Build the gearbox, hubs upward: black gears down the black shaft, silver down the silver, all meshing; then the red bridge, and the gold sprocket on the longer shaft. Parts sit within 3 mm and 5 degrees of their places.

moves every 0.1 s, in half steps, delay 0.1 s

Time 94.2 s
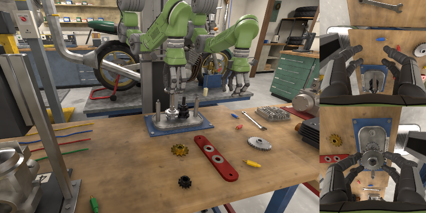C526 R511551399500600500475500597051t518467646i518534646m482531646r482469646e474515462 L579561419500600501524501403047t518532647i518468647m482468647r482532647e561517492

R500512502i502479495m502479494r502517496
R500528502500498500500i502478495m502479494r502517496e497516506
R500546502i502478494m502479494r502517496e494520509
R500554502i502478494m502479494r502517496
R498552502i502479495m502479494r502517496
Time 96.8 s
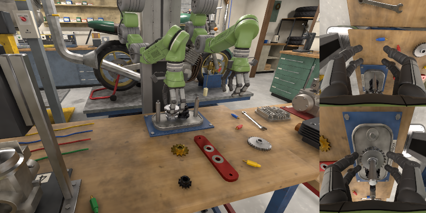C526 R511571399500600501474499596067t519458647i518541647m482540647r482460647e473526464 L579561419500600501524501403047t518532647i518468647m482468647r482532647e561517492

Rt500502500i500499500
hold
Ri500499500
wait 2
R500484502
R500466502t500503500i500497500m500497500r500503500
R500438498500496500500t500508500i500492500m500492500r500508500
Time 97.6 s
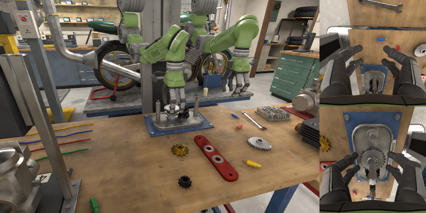C526 R511569399500600500474499596068t519459647i518542647m482542647r482458647e473525464 L579561419500600501524501403047t518532647i518468647m482468647r482532647e561517492

R501418492500492500500t500504500i500496500m500497500r500503500
R504422478500484500500t500505499i500492499m500492499r500508499e511436475 Le500502498
R505442462500474500500t500502500i500498500m500498500r500502500
R507468450500466500500t500505500i500495500m500495500r500505500
R510490447500462500500t500503500i500496500m500496500r500504500
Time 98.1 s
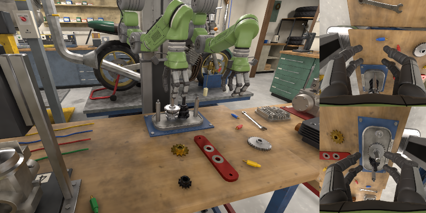C526 R512552395500600500462500593052t518466646i518534646m482534646r482466646e475512458 L579561419500600500524501403047t518532647i518468647m482468647r482532647e561517491

R510500445498462500500t500508499i500487498m500487498r500513498
R510508447498462498500t500501500i500499500m500499500r500501500
R509518449498462498500i500501501m500501501r500499501
R507526448498462500500i500504501m500504501r500496501
R508534446498462500500
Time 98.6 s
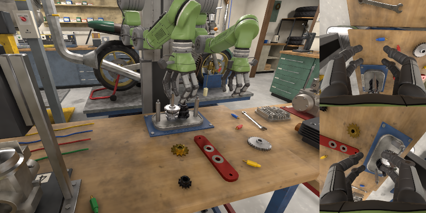C526 R514553380500600501433499574042t518471646i518529646m482528646r482472646e480508446 L579561419500600501524501403047t518532647i518468647m482468647r482532647e561517492

R510538447498462500500
R510540447498462500500
R510540447498462498500
R508540446498462498500
R507540448496462499500
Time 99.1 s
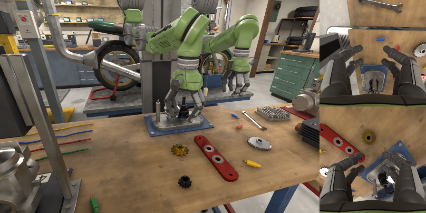C526 R517563365499600502411499546044t518470646i518530647m482530647r482470647e484507434 L579561419500600501524501403047t518532647i518468647m482468647r482532647e561517492

R507532459496470499500
R505524470498478498500
R502512486
hold
R500500502498500500500
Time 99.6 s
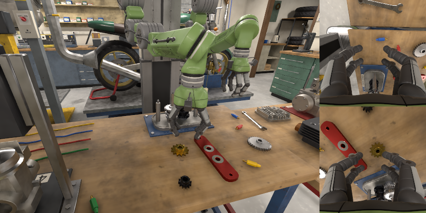C526 R519570355500600501403500523044t518470646i518530647m482530647r482470647e487505425 L579561419500600501524501403047t518532647i518468647m482468647r482532647e561517492

hold
hold
hold
B507497500
R497498504 B519492500
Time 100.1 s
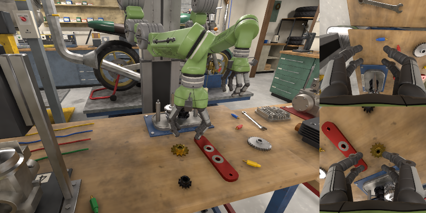C526 R519570355500600501403500523044t518470646i518530647m482530647r482470647e487505425 L579561419500600501524501403047t518532647i518468647m482468647r482532647e561517492

B531487500
L496502489500500498500 B539483500
B542482500
B540483500
B532486500
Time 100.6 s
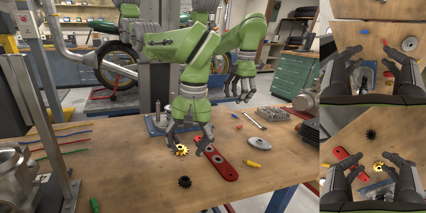C526 R515571335500600501403500523044t518470646i518530647m482530647r482470647e484505408 L576561399500600500523500403047t518532647i518468647m482468647r482532647e558518474

B520491500
hold
hold
hold
hold
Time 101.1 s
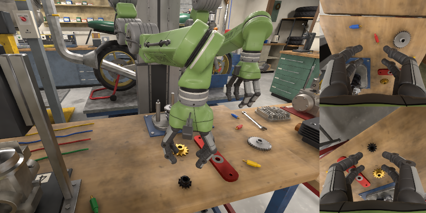C526 R514570328500600500403500523044t518470646i518530647m482530647r482470647e482506399 L574560393500600500524500403047t518532647i518468647m482468647r482532647e556517465

hold
hold
hold
hold
hold
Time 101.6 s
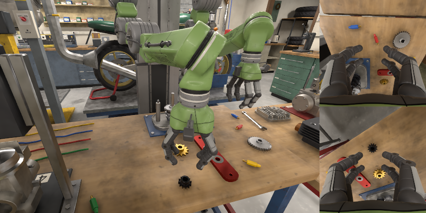C526 R514571327500600501403500523044t518470646i518530647m482530647r482470647e483505398 L574561391500600500524500403047t518532647i518468647m482468647r482532647e557518465

hold
R500500502500512500500
R502504498500524500500
R503504496500532500500
R503504496500534500500
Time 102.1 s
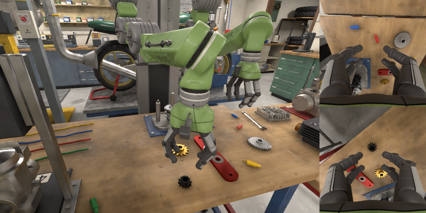C526 R515571328500600501406500534044t518470646i518530647m482530647r482470647e483506398 L575561392500600500524500403047t518532647i518468647m482468647r482532647e557518465

R504502499498536500500
R504502501498538500500
R504504503500538500500
R504504499500538500500
R502504498500538500500
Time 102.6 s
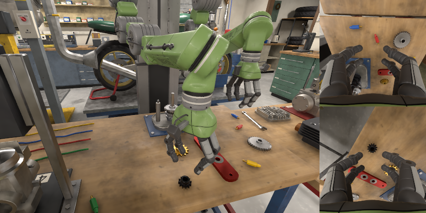C526 R516572327500600500423500564044t518470646i518530647m482530647r482470647e484507397 L574561392500600500524500403047t518532647i518468647m482468647r482532647e557518465

R502504498498538500500
R502504498500536500500
R504504499500536500500
R504502499500538500500
R504504501500538500500
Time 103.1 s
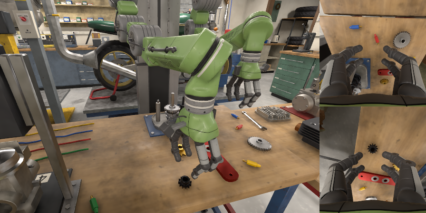C526 R517574326500600500447500585044t518470646i518530647m482530647r482470647e484507396 L574561392500600500524500403047t518532647i518468647m482468647r482532647e557518465

R502504498498532500500
R502506500498526500500
R502504502500516500500
R500504502
hold
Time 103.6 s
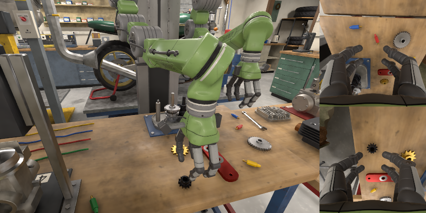C526 R518575325500600500471500596044t518470646i518530647m482530647r482470647e485508395 L575561392500600500524500403047t518532647i518468647m482468647r482532647e557518465

R498502502
hold
hold
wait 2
R500510502
R500526502
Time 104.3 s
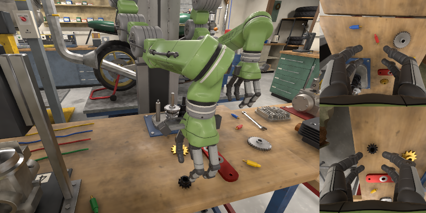C526 R518576325500600500471500596044t518470646i518530647m482530647r482470647e485508395 L575561392500600500524500403047t518532647i518468647m482468647r482532647e557518465

R498540502500502500500
R498546502
R498540502
R500524502
R500510502
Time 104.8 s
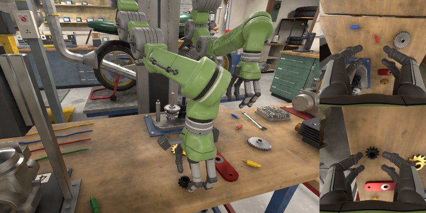C526 R518585325500600500472499596044t518470646i518530647m482530647r482470647e486510394 L575561392500600500524500403047t518532647i518468647m482468647r482532647e557518465

hold
hold
Rt500502500i500497500m500497500r500503500
Rt500508500i500492500m500492500r500508500
Rt500512500i500488500m500488500r500512500
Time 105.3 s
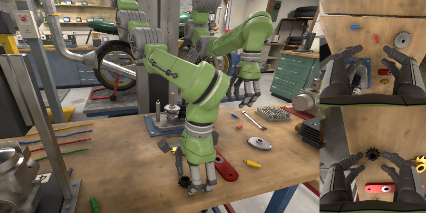C526 R518587325500600500472500596044t518470646i518530646m482530646r482470646e486510394 L574561392500600500524500403047t518532647i518468647m482468647r482532647e557518465

R497502504t500512500i500488500m500488500r500512500
Rt500501499i500497499m500498499r500502499
Rt500503498i500492497m500496498r500504498
Rt500508496i500486495m500492496r500508496
Rm500490496r500510496
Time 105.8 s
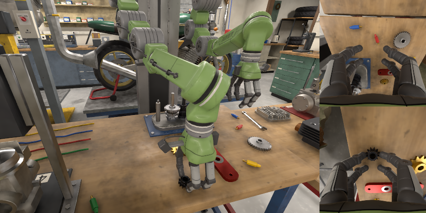C526 R518587325500600500472500596029t518478646i518523646m482519646r482481646e486510394 L575561392500600500524500403047t518532647i518468647m482468647r482532647e557518465

Rt500511497i500485496m500491497r500509497
hold
Ri500485496
Ri500484495m500499500r500501500
hold
R497500504
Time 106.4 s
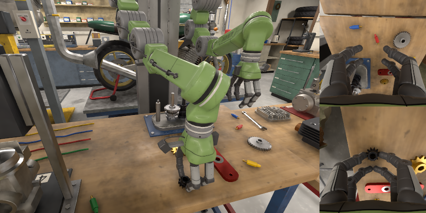C526 R518587325500600500472500596027t518479646i518522646m482508642r482493642e486510394 L575561392500600500524500403047t518532647i518468647m482468647r482532647e557518465

R499488506
R500472512
R502450533500504500500
R504438558500506500500
R507442583500508500500
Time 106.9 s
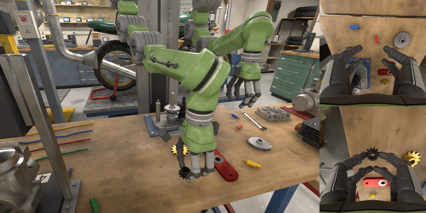C526 R519580329500600500474500597026t519479646i518521646m482508642r482493642e485512397 L575561392500600500524500403047t518532647i518468647m482468647r482532647e557518465

R511452599500510500500
R511460608502512500500
R513460608502512500500
R513462606502512500500
R511462606504512501500
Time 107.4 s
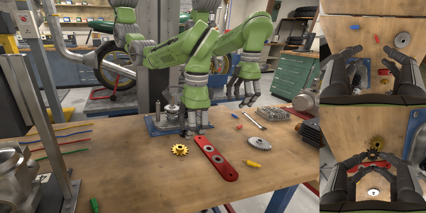C526 R521568355500600498483502599026t519479646i518521646m482508642r482493642e481520418 L575561392500600500524500403047t518532647i518468647m482468647r482532647e557517465

R511462608504512501500
R513460608502512500500
R513462608502512500500
R511464608504512501500
R510470603504510503500
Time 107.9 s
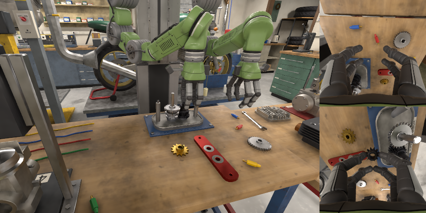C526 R525558383501600499494501600026t519479646i518521646m482508642r482493642e475521436 L575561392500600500524500403047t518532647i518468647m482468647r482532647e557517465

R511478596502510502500
R510490571502508500500
R504498545
R502504523502502500500
R501506508
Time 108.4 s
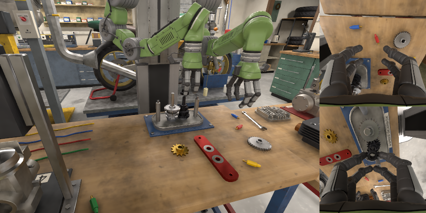C526 R527554402500600499501501600026t519479646i518521646m482508642r482493642e470519446 L575561392500600500524500403047t518532647i518468647m482468647r482532647e557518464

R500506502
R498502502
hold
hold
hold
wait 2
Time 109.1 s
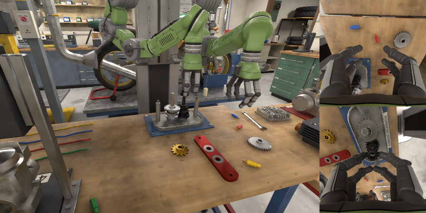C526 R527556402500600500501500600026t519479646i518521646m482508642r482493642e470520446 L575561392500600500524500403047t518532647i518468647m482468647r482532647e557518464

hold
R498500500
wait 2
R500498502
R500500502
R499506504500502500500
R499514504
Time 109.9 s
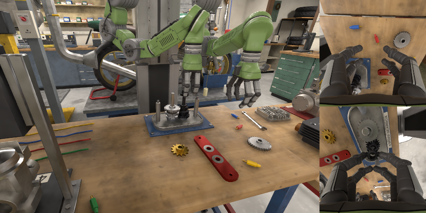C526 R527556402500600500501500600026t519479646i518521646m482508642r482493642e470520446 L575561392500600500524500403047t518532647i518468647m482468647r482532647e557518464

R500524502t500511496i500486496e497510504
R500530502e495508503
R498532502e495510505
R500528502
R500522502
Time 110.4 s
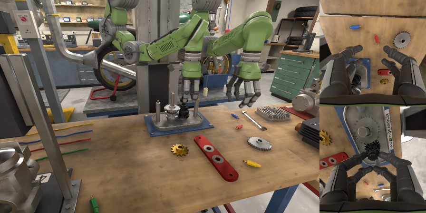C526 R527563402499600500502500600026t519479646i518521647m482508642r482493642e469523447 L574561392500600500524500403047t518532647i518468647m482468647r482532647e557518464

R500514502
hold
R500502502
hold
hold
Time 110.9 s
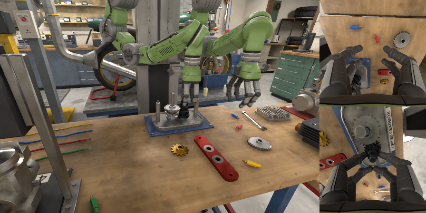C526 R527566402500600500502500600026t519479646i518521647m482508642r482493642e468525447 L574561392500600500524500403047t518532647i518468647m482468647r482532647e557518464

Rt500508497i500489496
Rt500503499i500496499
Rt500499500i500501500m500501500r500499500
Rt500499500i500501500m500502500r500498500
Rt500498500i500502500m500503500r500497500
Rt500498500i500502500m500503500r500497500
Rt500495500i500505500m500509502r500491502
Rt500495500i500505500m500513503r500486503
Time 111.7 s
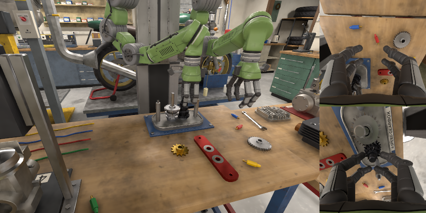C526 R527566402500600500502500600033t519476646i518524647m482511642r482489642e468525447 L575561392500600500524500403047t518532647i518468647m482468647r482532647e557518464

Rt500497500i500503500m500513504r500486504
Rm500510503r500490503
hold
Rm500503501r500497501
Rm500502500
hold
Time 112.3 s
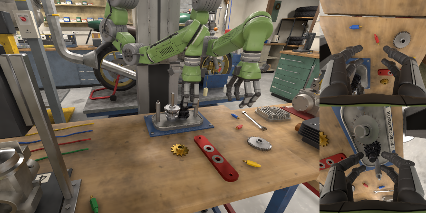C526 R527566402500600500502500600041t519472646i518528647m482527647r482473647e468525447 L575561392500600500524500403047t518532647i518468647m482468647r482532647e557518464

Rr500499500
R498496502 L500500500t500502500i500498500m500498500r500503500
R498486502 L501502492t500508500i500492500m500492500r500508500
R498472500 L506506481t500513500i500487500m500487500r500513500
R498452489 L513516462t500512500i500488500m500488500r500512500
R494440477 L520524443
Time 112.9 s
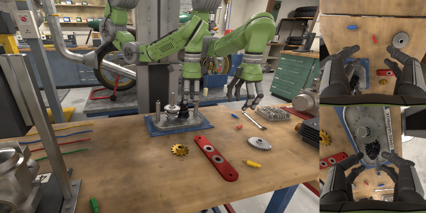C526 R527562402500600500502500600041t519472646i518528647m482528646r482472647e469523447 L576562389500600500524500403067t518542647i518459647m482459647r482541647e557518462

R487448447500496500500 L523530427
R480466421500494500500 L527532419
R472484408500492500500 L526530423
R464496404500492500500 L522526433
R453504408498492500500e506486456 L514522454
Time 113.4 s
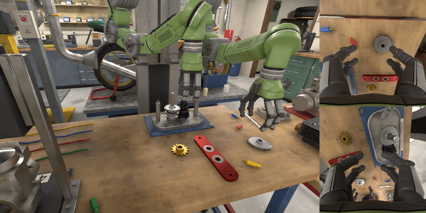C526 R522553383500600501497499600041t519472646i518528647m482528646r482472647e473514439 L582571369500600501524501403076t518546647i518454647m482454647r482546647e562519444

R442508414498492500500e497484461 L509518473
R430510426498490500500 L502516490
R420512437498490500500 L500514500
R409514453498490502500 L498508502
R400514466498490502500 L500504502
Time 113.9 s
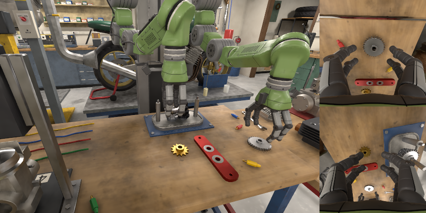C526 R505555362500600501489499599041t519472646i518528647m482528646r482472647e471511429 L584576364500600500523500403076t518546647i518454647m482454647r482546647e564519438

R397512484498490500500
R396512500498490500500
R396512516500492502500e468514531
R398510524500492502500e472522532 Le500500498
R405508530500492502500e476520532 Le500496498
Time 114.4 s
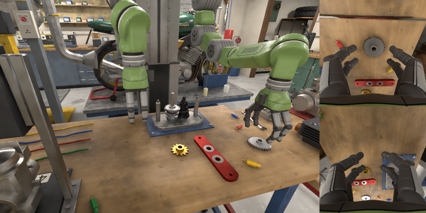C526 R477559361500600500480500598041t519472646i518528647m482528646r482472647e462513433 L584576364500600500524500403076t518546647i518454647m482454647r482546647e564520438

R417506530500494502500e480510533
R440504526e488508524 Le500496498
R462504518500498502500
R482502509
hold
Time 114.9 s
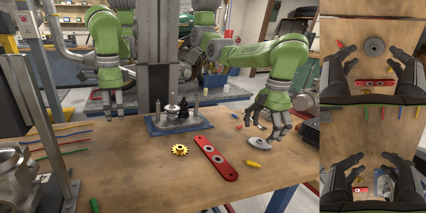C526 R460560366500600499476501597041t519472646i518528647m482528646r482472647e458517441 L584576364500600500524500403076t518546647i518454647m482454647r482546647e564519438

hold
hold
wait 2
L498498502
L496498499
hold
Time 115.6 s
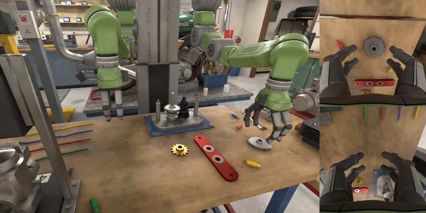C526 R460560366500600500476500597041t519472646i518528647m482528646r482472647e458517441 L584576364500600500524500403076t518546647i518454647m482454647r482546647e564519438

hold
hold
L500512500500506500500
L500528498500512500500
L500544498500514502500
